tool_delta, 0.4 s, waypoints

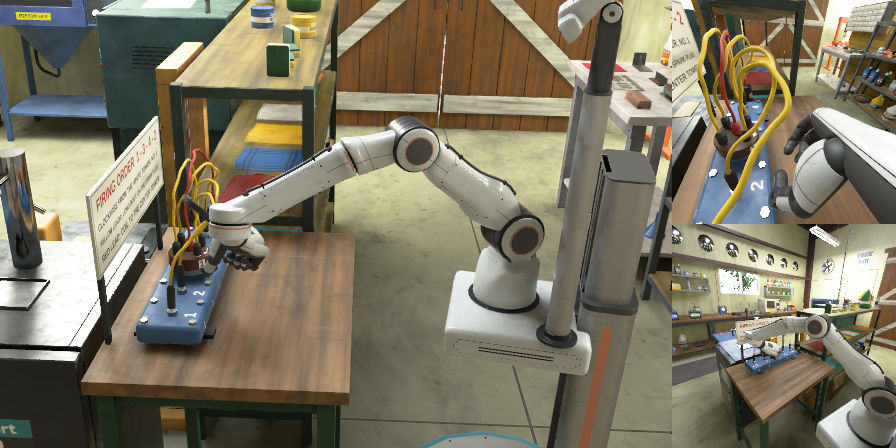R -264 868 1590, -44 86 26, 51 0 86, 16, tips 24 40 155, 25 93 156, 9 62 105, -14 57 93, -31 56 83. Base. Camera 1007, 1 43 90, 100 -2 0

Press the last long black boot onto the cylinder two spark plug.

R472513426499500500500t500500500i500500500m500500500r500500500l501499502 B501500500
